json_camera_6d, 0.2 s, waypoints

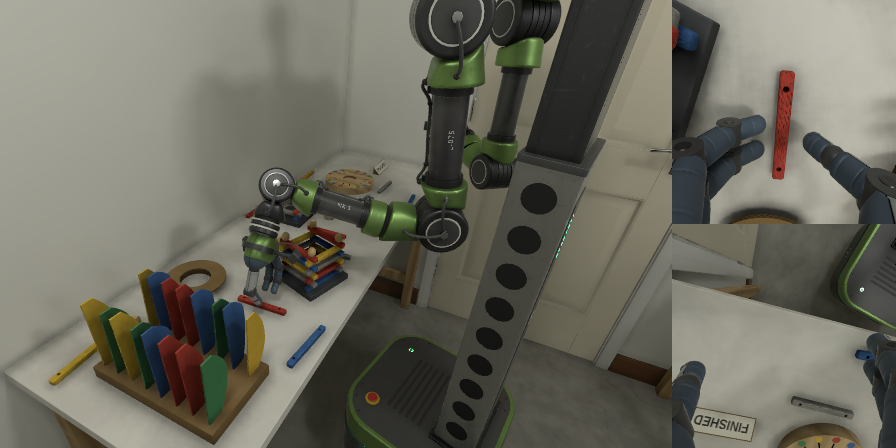R 364 -257 1447, -5 87 50, -10 49 -86, 126, tips 0 -75 145, 12 75 147, -12 74 147. L -158 151 835, -5 87 49, -37 44 -82, 30, tips 0 24 145, 12 -23 146, -12 -23 147. Base. Camera 1381, 5 -87 -50
{"right": {"position": [0.364, -0.257, 1.447], "rotation": [0.994, 0.096, -0.061, -0.101, 0.492, -0.865], "gripper": 0.126, "thumb": [0.000, -0.075, 0.145], "index": [0.012, 0.075, 0.147], "middle": [-0.012, 0.074, 0.147]}, "left": {"position": [-0.158, 0.151, 0.835], "rotation": [0.928, 0.225, -0.298, -0.369, 0.443, -0.817], "gripper": 0.030, "thumb": [0.000, 0.024, 0.145], "index": [0.012, -0.023, 0.146], "middle": [-0.012, -0.023, 0.147]}, "base": [0.000, 0.000, 0.000]}

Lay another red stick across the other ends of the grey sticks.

{"right": {"position": [0.364, -0.257, 1.447], "rotation": [0.994, 0.096, -0.061, -0.101, 0.492, -0.865], "gripper": 0.126, "thumb": [0.000, -0.075, 0.145], "index": [0.012, 0.074, 0.147], "middle": [-0.012, 0.073, 0.147]}, "left": {"position": [-0.164, 0.157, 0.840], "rotation": [0.928, 0.225, -0.298, -0.369, 0.444, -0.817], "gripper": 0.030, "thumb": [0.000, 0.024, 0.145], "index": [0.012, -0.022, 0.146], "middle": [-0.012, -0.023, 0.147]}, "base": [0.000, 0.000, 0.000]}
